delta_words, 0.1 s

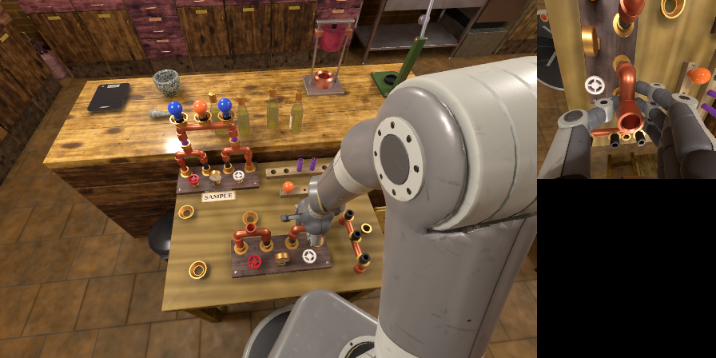R 134 755 329, -1 99 13, -11 -13 99, 19, tips 0 -22 175, 30 21 177, 0 21 178, -30 21 177. Base. Head 32 55. Camera 922, 0 82 57, 100 0 0

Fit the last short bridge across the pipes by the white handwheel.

R down 5 cw 1 close 15t500529486i500484494m500482493r500484495 B500500500 E499500
